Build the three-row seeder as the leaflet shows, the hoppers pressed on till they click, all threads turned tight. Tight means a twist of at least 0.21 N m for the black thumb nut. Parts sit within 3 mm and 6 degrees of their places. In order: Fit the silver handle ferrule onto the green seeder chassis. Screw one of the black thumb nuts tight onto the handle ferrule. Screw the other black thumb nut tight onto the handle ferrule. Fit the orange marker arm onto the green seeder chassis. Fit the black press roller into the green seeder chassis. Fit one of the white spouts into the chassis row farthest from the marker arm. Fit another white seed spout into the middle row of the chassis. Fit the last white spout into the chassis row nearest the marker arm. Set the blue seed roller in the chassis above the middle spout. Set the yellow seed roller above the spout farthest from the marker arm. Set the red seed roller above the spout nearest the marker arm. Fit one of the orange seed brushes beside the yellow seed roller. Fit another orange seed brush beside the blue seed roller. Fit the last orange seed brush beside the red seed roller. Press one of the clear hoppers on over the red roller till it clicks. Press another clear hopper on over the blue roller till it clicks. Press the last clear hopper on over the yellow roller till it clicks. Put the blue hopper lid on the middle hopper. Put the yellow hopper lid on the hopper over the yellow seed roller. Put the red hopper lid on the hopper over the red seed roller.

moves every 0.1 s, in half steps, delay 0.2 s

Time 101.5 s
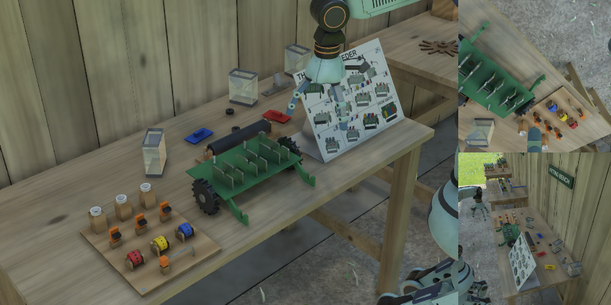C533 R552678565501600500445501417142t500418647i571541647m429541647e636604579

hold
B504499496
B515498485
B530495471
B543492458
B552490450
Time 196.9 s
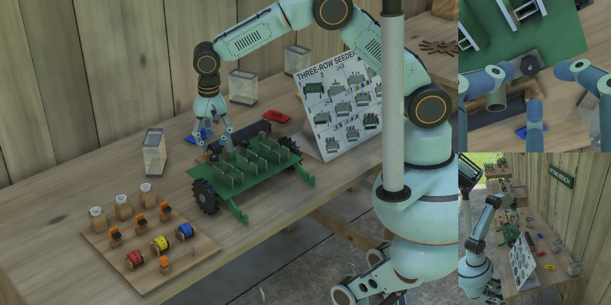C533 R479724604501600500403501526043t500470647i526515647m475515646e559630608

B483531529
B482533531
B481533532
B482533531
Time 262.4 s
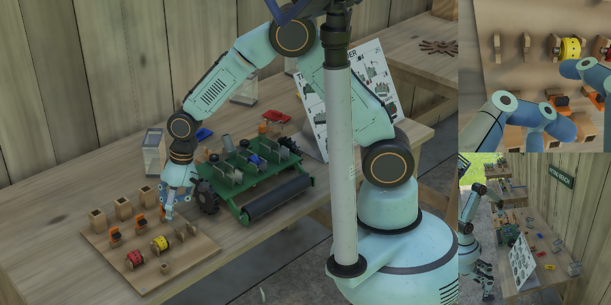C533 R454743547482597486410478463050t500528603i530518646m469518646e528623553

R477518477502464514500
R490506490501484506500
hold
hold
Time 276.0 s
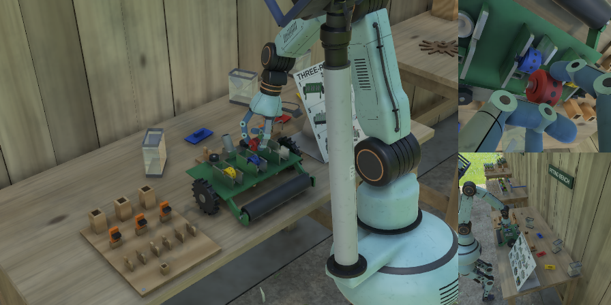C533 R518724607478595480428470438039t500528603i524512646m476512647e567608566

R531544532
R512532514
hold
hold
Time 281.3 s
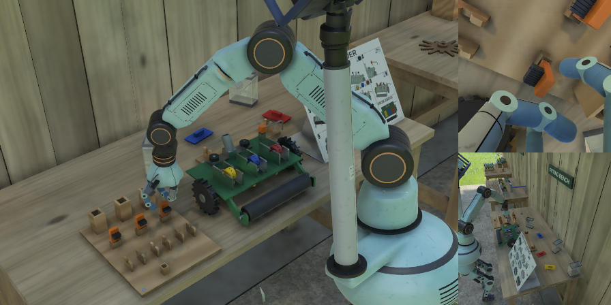C533 R449750566495600506436492576051t500528603i531518647m469518647e519632556

hold
Ri497498501m504498501
hold
Ri496498501
Ri495497500m505497500
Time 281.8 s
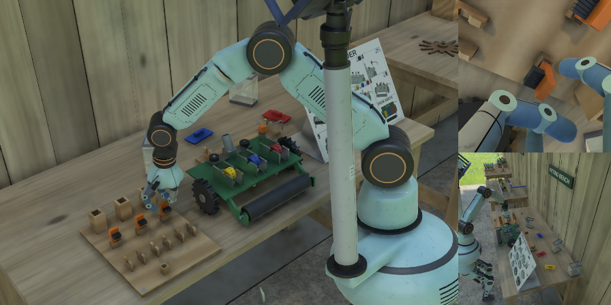C533 R449750566495600506436492576048t500528603i529517648m471516648e519632556

Ri495497500m505497500
Ri494497500m505497500
Ri494497500m505497500
Ri494496499m506497499
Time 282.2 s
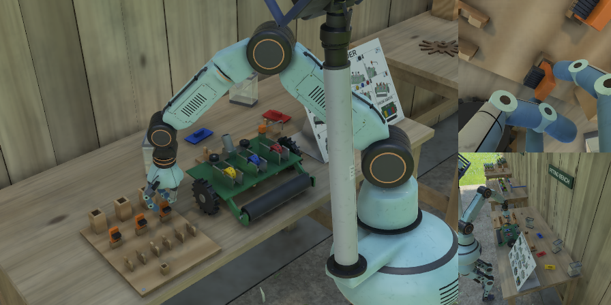C533 R449750566495600506436492576039t500528603i524514648m477513648e519632556

Ri494497499m506497499
Rm504498499
Ri496498498m504498499
Ri494496497m505497498
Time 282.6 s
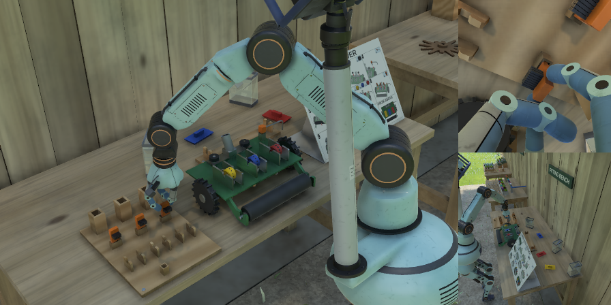C533 R449750567495600506436492576032t500528603i519511648m481511647e519632556

R501496498i493496497m507496498
R501472498i492496496m508496497
R502444501m509497497
R510428507i491498497
R521426515
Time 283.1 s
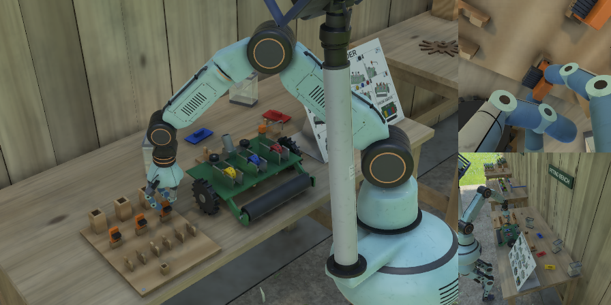C533 R449746566495600506436492576029t500528603i518508646m482508647e521629556

R542424530500500497500
R563422545
R578428553498500496500
R584438558
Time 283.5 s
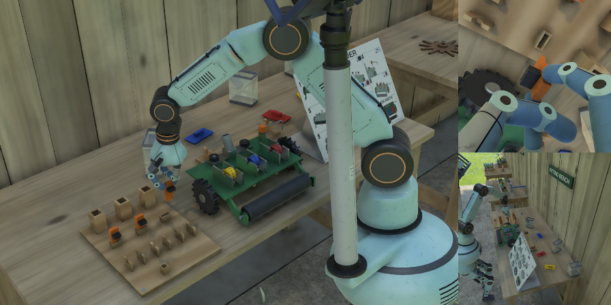C533 R456729571495600506436493576029t500528603i518508647m482508647e534620557

R588456563498500496500
R591472565499498494500
R583494559499500494500
R567516548
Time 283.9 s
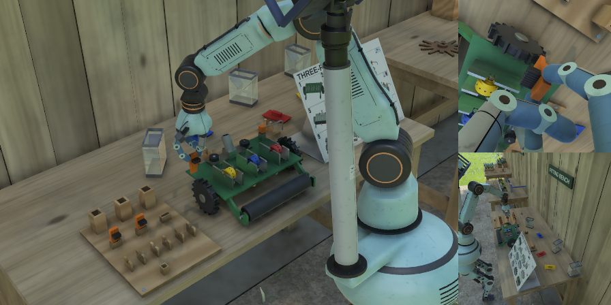C533 R475717584497600504435495576029t500528603i518508647m482508647e550611559

R537540527500500497500
R515550510
R503534502
R500514500
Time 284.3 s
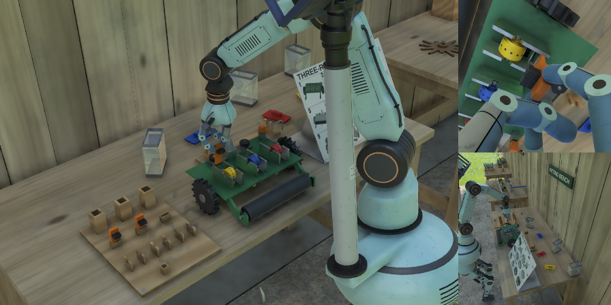C533 R487722592499600503435497576029t500528603i518508647m482508647e552611561

hold
hold
R498500499505500493500
R497496500508502489500
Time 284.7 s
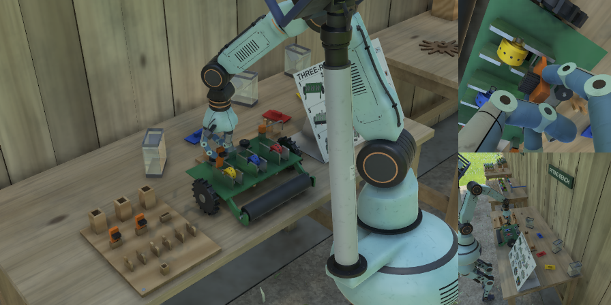C533 R487725592499600503435497576029t500528603i517507646m482508647e551611561

R496496499511504488500
R496500502512504487500
R499502502509502491500
hold
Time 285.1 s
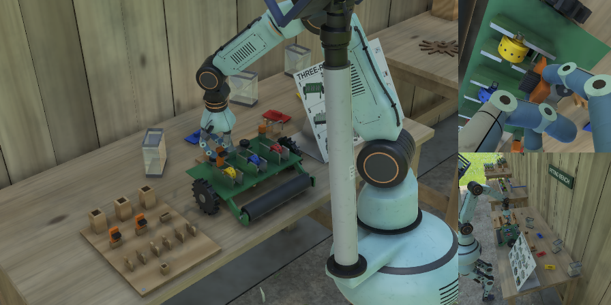C533 R487724593507599510436497577029t500528603i517508647m482508647e548613561

R500498500
hold
hold
hold
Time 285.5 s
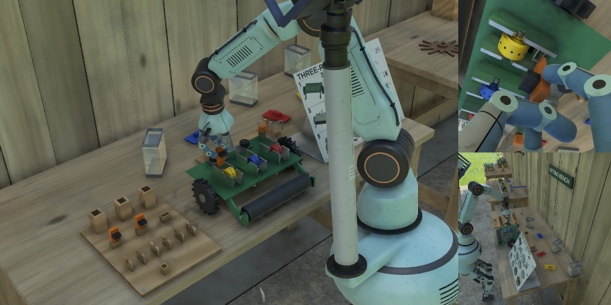C533 R487724593509599512437497577029t500528603i517508647m482508647e547613561

R500518500497500500500
R502532501493502503500
R500522503
R502510501
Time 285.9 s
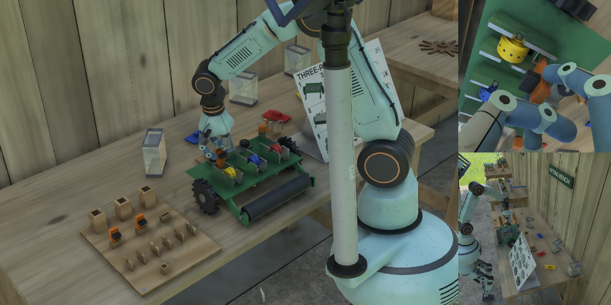C533 R487728593509599510437498578029t500528603i517508647m482508647e546614562

R501518498
R500528500
R500522500
hold
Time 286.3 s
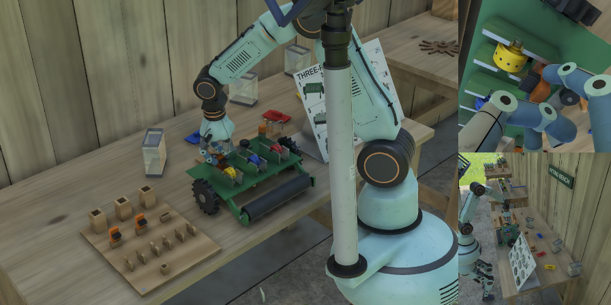C533 R487732593508599509438498578029t500528603i517508647m482508647e544615563

hold
Ri495499499
Ri504502499m496502499
hold
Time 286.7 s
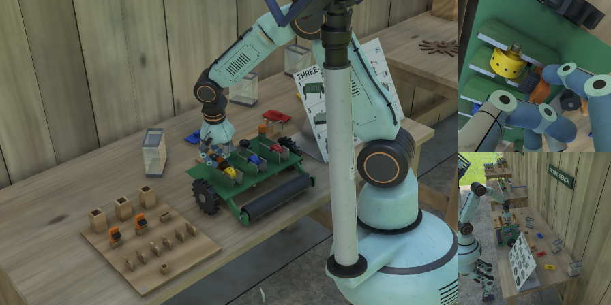C533 R487733593508599509438498578029t500528603i517507646m482508647e544615563

R500502500
Ri503503499m496503500
Ri504503500m494503501
Ri506504501m496503501
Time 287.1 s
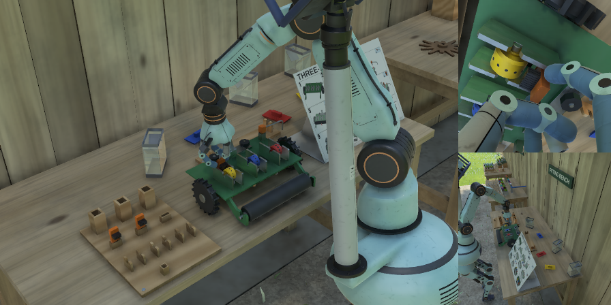C533 R487733593508599509438498578034t500528603i520509645m478510646e543615563

Ri506504502
Ri507505502
Ri507506502m500501500
hold
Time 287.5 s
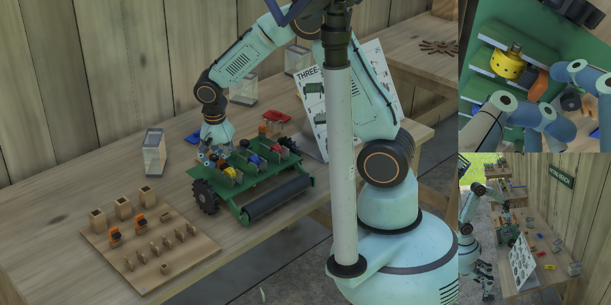C533 R487733593508599509438498578042t500528603i525513646m474513647e543615563

Ri500501501m500501500
Ri497498500m500501499
hold
R500494500
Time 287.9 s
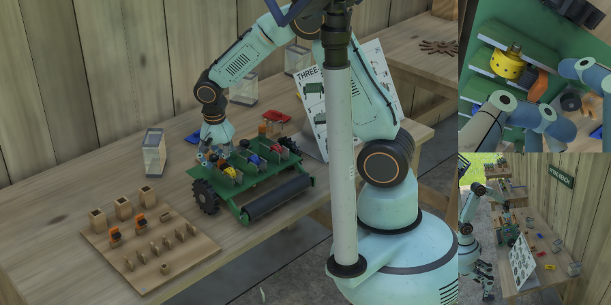C533 R487733593508599509438498578045t500528603i529516647m474514647e543615563

R497464498m500501500
R489438492
R460454469500498503500
R426488445499498504500i499500500
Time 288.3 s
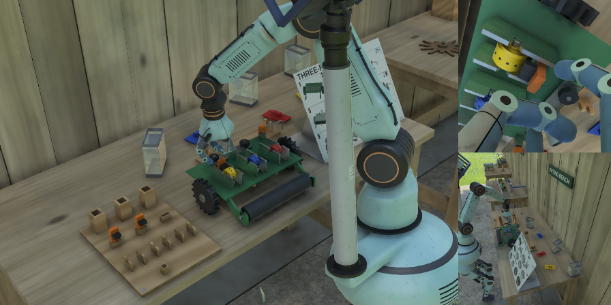C533 R486726592508599509438498578043t500528603i527515647m474515646e546613561

R404516429498500506500
R394530422497500508500
R393536419496498509500
R393538419496498509500
